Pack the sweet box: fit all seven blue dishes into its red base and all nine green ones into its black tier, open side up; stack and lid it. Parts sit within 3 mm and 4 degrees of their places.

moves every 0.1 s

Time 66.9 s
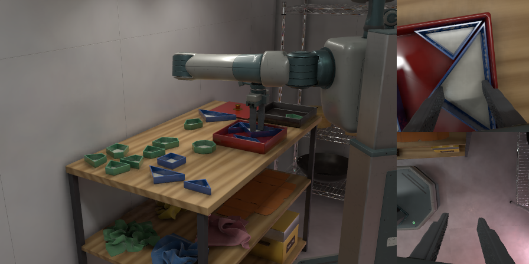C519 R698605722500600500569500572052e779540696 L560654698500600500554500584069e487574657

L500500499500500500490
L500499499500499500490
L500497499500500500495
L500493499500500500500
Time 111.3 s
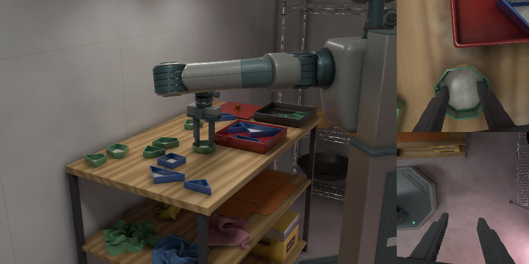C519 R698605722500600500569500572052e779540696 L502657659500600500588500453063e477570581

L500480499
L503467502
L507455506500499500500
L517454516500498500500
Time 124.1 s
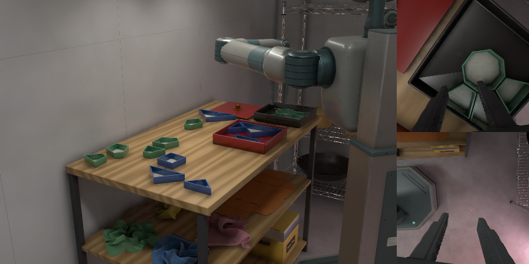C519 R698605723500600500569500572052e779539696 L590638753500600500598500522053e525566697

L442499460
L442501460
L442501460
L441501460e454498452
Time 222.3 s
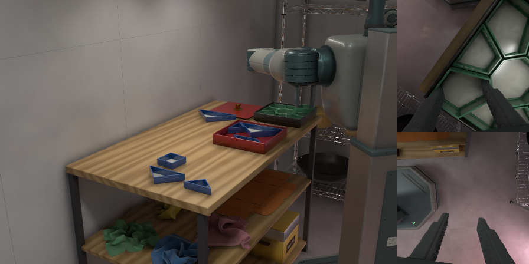C519 R698605723500600500569500572052e779539697 L626651766501600499402500478068e561578711

L499513499
L499509499
hold
L499502499
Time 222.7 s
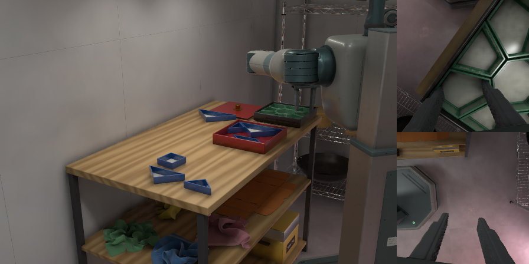C519 R698605723500600500569500572052e779539697 L626654766501600499402500478068e561581711

L499501499500500500490
L499500499500500500490
L500499498500500500495
L500496498
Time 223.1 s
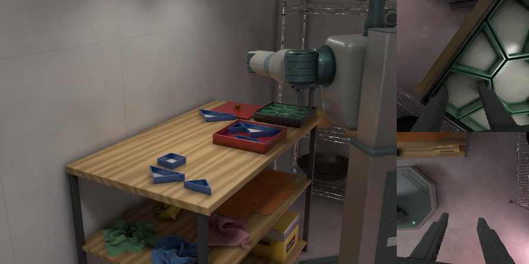C519 R698605723500600500569500572052e779539697 L626654766501600499402500478053e561581711

L500492499
L499483499
L499472499
L498459498
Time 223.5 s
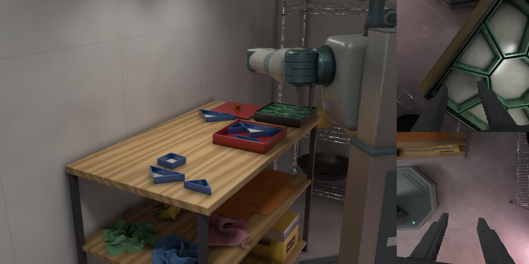C519 R698605723500600500569500572052e779539697 L626648766500600499402500478053e561578711

L496449496
L490443489
L481443481
L471450471
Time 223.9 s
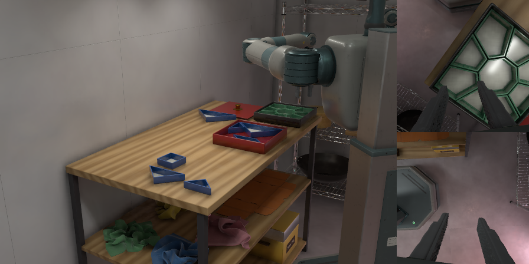C519 R698605723500600500569500572052e779539697 L622630763501600500402500478053e556569710

L463459463
L456470457
L453478453
L451484452
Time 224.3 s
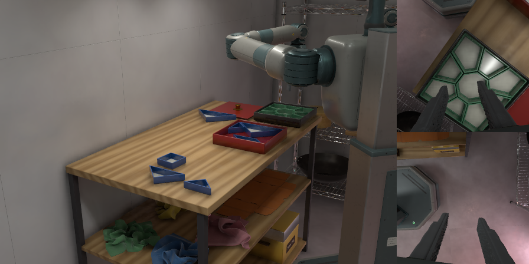C519 R698605723500600500569500572052e779539697 L608621749501600500402501478053e539563705

L451487451
L452488451
L451488450
L451489450
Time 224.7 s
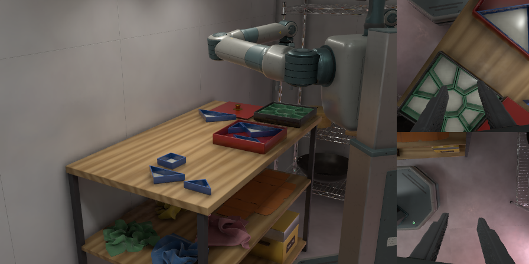C519 R698605723500600500569500572052e779539696 L592616734501600500402501478053e520561694

L451489450
L451489451
L451488451
L450488451
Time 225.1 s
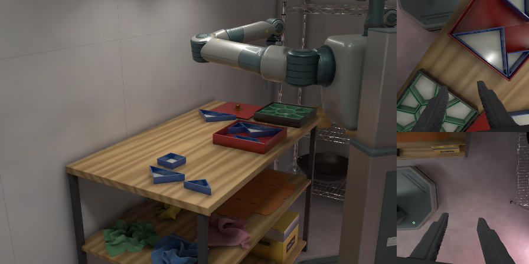C519 R698605723500600500569500572052e779539696 L576613718501600500402501478053e504561680

L451488451e457496447
L451488451500500501500e461495445
L452488451e462496441
L453489452e466498440
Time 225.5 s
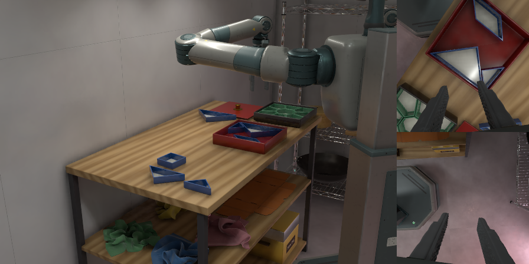C519 R698605722500600500569500572052e779539696 L560609703500600501402500478053e490559662

L455489454
L460490459
L466492465
L473493472
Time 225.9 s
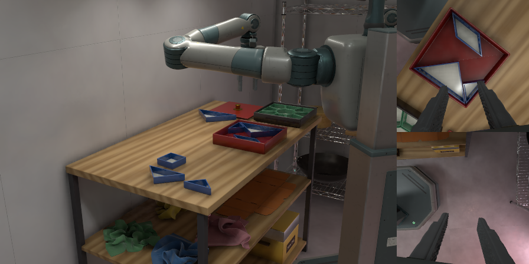C519 R698605722500600500569500572052e779539696 L547606690500600501402500478053e481559643

L479495478
L487496486
hold
hold
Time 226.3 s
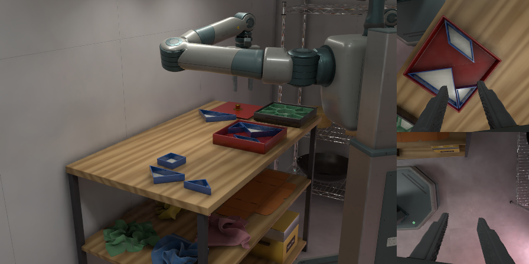C519 R698605722500600500569500572052e779539697 L542605686500600500402500478053e478559635

hold
hold
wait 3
L501500500
hold
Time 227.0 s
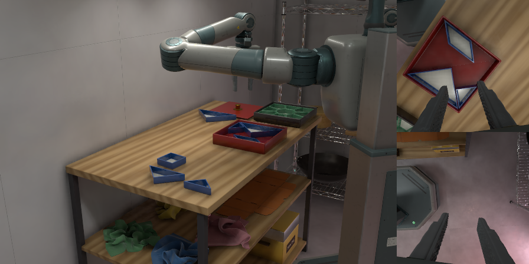C519 R698605722500600500569500572052e779539697 L542605686500600500402500478053e478559635

hold
hold
hold
B500499502
B501497510
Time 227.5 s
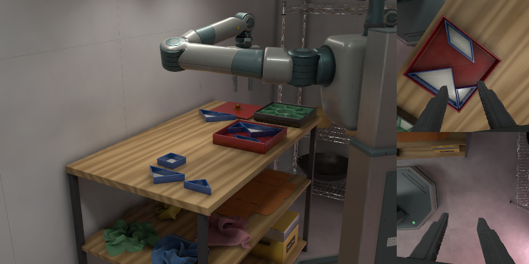C519 R698605723500600500569500572052e779539697 L542605686500600500403500478053e478559635

B503493522
B505489534
B507485544
B508482553
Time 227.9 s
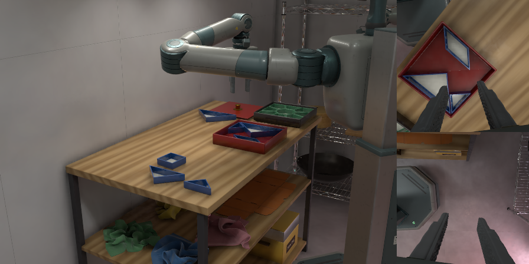C519 R690605730500600500562500578052e773539712 L538605679500600500405500469053e480560622

B509480561
B510478568
B512476574
B512475578
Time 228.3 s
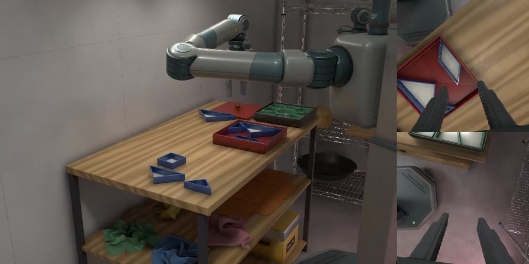C519 R672605743500600500545500589052e757539743 L533605663500600500413500450053e487560596

B512475579
B512475578
B512475576
B511476573
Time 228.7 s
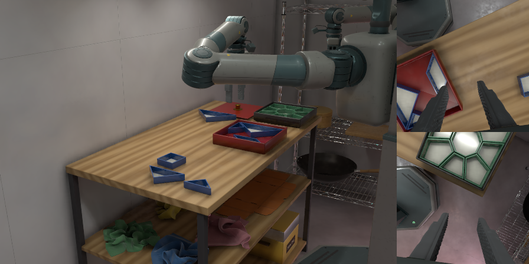C519 R647605754500600500523500597052e730539773 L531605644500600500427500431053e502560567

B511478567
B509481560
B508484551
B506487542
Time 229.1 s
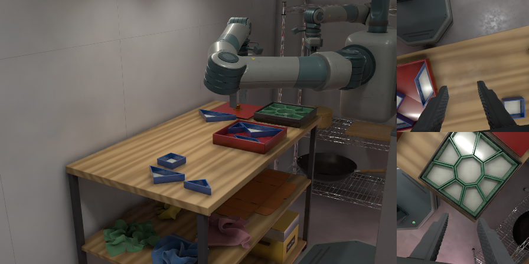C519 R626605759500600500505500600052e704539792 L533605629500600500441500419053e518560548

L501499498 B504490531
B502493519
B501497508
hold
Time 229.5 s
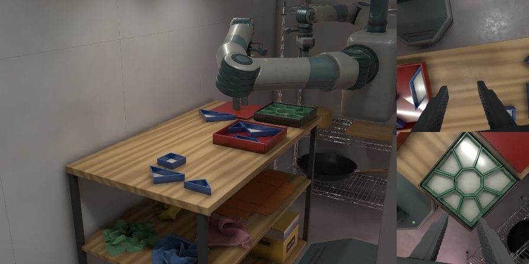C519 R619605759500600500499500600052e695539798 L534605623500600500446500416053e524559542

hold
hold
hold
hold
R491503500500498500500
